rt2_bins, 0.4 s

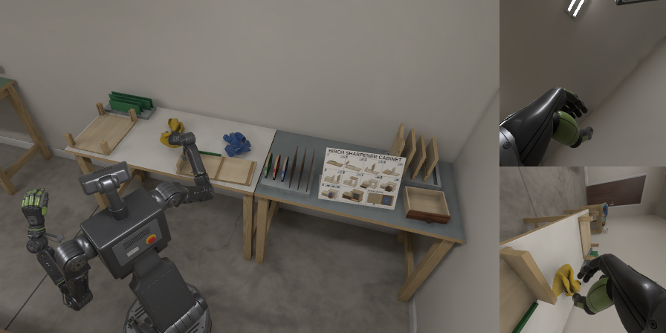R 446 -555 192, 44 -55 -71, 79 62 0, 29, tips 15 25 124, 24 69 125, 6 70 125, -10 40 66, -22 39 59. L 398 171 375, 68 -69 25, 19 -17 -97, 28, tips 15 -25 124, 22 -69 125, 4 -69 125, -13 -69 122, -28 -71 110. Base. Camera -903 212 1528, 49 -50 -71, -70 -71 1

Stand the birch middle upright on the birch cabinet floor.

0 143 118 195 128 128 162 172 128 128 128 128 128 128 128 128 128 128 128 128 128 128 128 128 128 128 128 128 128 180 128 128 128 128 128 128 128 128 128 128 128 128 128 128 128 128 128 128
